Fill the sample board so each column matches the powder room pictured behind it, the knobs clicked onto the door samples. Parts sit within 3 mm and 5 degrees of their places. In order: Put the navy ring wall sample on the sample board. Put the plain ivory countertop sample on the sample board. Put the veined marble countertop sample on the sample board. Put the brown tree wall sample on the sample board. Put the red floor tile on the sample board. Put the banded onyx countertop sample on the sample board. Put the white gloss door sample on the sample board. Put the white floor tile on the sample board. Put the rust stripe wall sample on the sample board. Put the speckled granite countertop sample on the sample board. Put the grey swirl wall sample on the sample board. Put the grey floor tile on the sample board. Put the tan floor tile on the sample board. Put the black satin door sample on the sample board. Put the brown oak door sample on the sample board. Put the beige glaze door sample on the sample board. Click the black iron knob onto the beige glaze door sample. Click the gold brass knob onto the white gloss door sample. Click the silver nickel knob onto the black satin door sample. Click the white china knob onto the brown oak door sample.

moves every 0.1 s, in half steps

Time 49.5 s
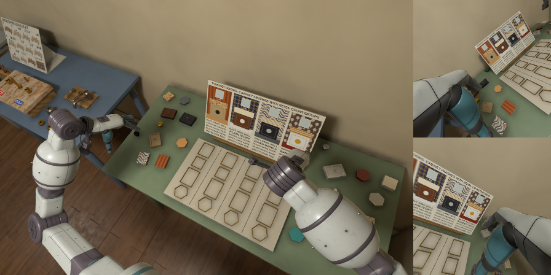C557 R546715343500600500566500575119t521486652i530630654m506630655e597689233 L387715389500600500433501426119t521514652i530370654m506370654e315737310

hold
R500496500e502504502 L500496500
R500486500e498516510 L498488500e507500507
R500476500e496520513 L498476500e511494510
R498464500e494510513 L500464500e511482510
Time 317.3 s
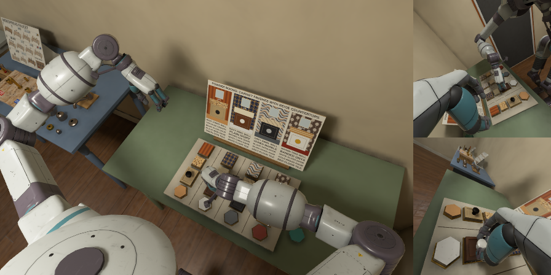C557 R473770356498600501448498585019t521539653i534578654m508578654e589699278 L427685408501600500410500544047t521476653i533409655m509409654e317659362

R500506500
R500502500
R500498500
R500496500
Rt503525491
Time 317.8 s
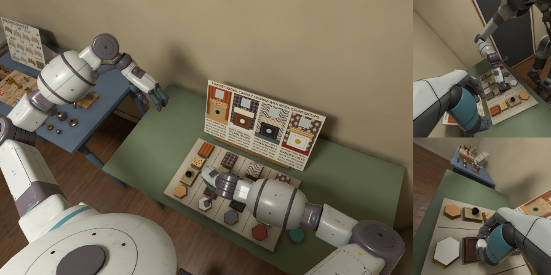C557 R473769356498600501448498585019t521539653i534578655m508579654e589699278 L427684408501600500410501544047t521476653i533409655m509409654e316659362

hold
Rt503523492i498488496m500489495
hold
Rt502517495i499491497m500492497
R500504500t500506498i499497499m500497499
R500506500t499500500i500501500m500501500
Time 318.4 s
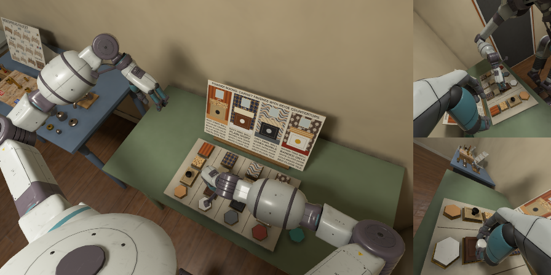C557 R473769356498600501448498585020t521539653i534579655m508579654e589699278 L427684408501600500410501544047t521476653i533409655m509409654e317659362

R500506500t500499500
Ri500501500m500501500
Ri500501500m500501500
Rt500498500i500503500m500503500
Rt500493500i499507500m500508500
R500498500t500488500i499510500m500511500
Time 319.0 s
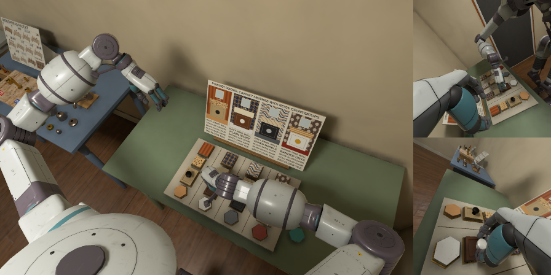C557 R473770356498600501448498585029t521534653i534583655m508584654e589699278 L427684408501600500410501544047t521476653i533409655m509409654e317659362

R500484500t500489500i500508500m501509500
R502470498t500494500m501504500
R507466497e512472500
R515468494500498500500
R536470490
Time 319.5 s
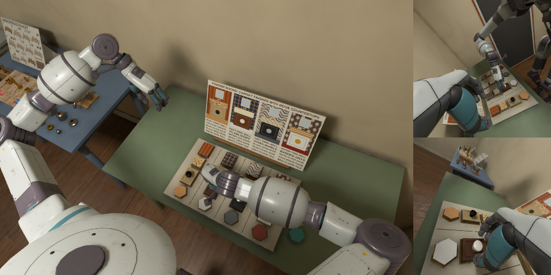C557 R475763355498600501447498585047t521524653i534591655m509592654e591694278 L427684408501600500410501544047t521476653i533409655m509409654e317659362

R558470483500498500500
R577468476498496500500
R590468472498496500500e547440425
R594468473498496500500e544438418
R594470473498494500500e539442413
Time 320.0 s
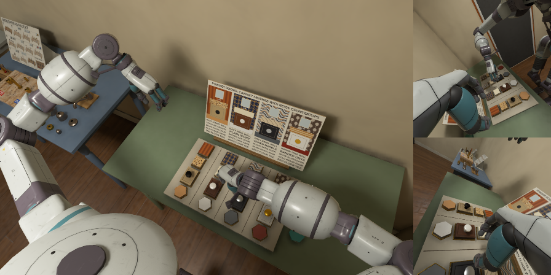C557 R495755349499600501445498583047t521524653i534591655m509592654e603681260 L427684408501600500410501544047t521476653i533409655m509409654e317659362

R596468473e533446412
R596470472498496500500e527450409
R596470472498496500500e521454410
R596466472500496500500e515456411
R596470472498496500500
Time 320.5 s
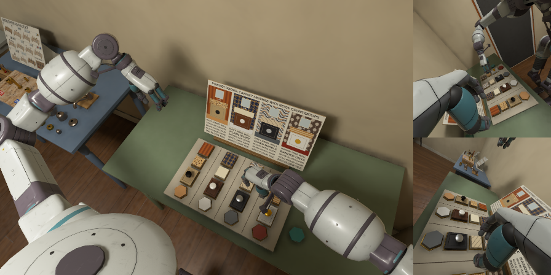C557 R521746342499600501441498581047t521524653i534591655m509592654e610668236 L427684408501600500410501544047t521476653i533409655m509409654e316659362

R596470472498494500500
R596468473
R596468473498496500500
R596468473498496500500
R596468472498494500500e494484436
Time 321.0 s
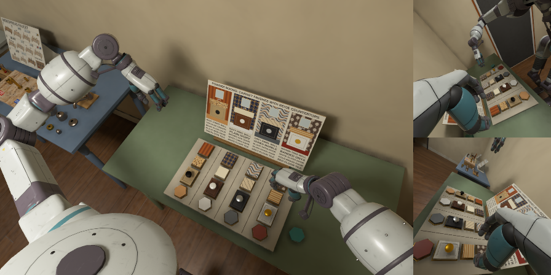C557 R547737335499600501438499578047t521524653i534591655m509592654e611663214 L427684408501600500410501544047t521476653i533409655m509409654e316659362

R596470472e493482442
R594468473498496500500
R586474474498496500500
R575476478500496498500
R558482483
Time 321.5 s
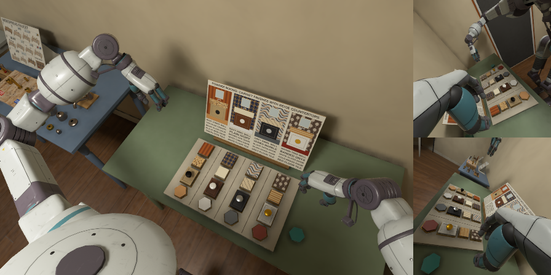C557 R570730328500600502435499576047t521524653i534591655m509592654e609661200 L427684408501600500410501544047t521476653i533409655m509409654e316659362

R540486491498498500500
R521494495
hold
hold
hold
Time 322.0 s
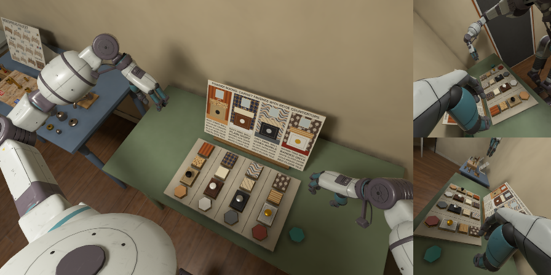C557 R576728327500600501434499575047t521524653i534591655m509592654e608660198 L427684408501600500410501544047t521476653i533409655m509409654e317659362

hold
hold
hold
hold
hold
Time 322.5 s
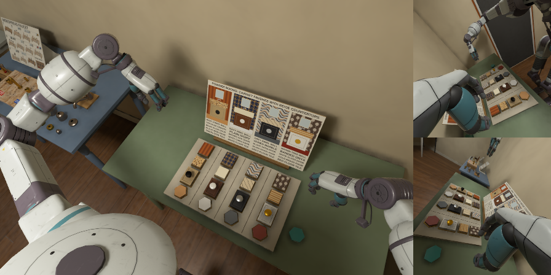C557 R576728327500600501434499575047t521524653i534591655m509592654e608660198 L427684408501600500410501544047t521476653i533409655m509409654e317659362

hold
hold
hold
hold
hold
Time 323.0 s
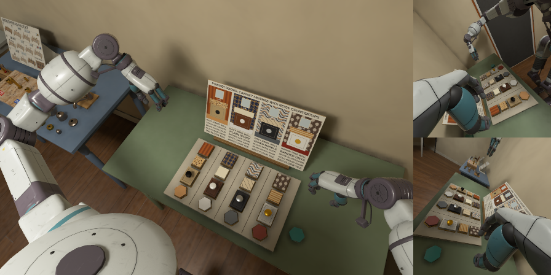C557 R576728327500600501434499575047t521524653i534591655m509592654e608660198 L427684408501600500410501544047t521476653i533409655m509409654e317659362

done
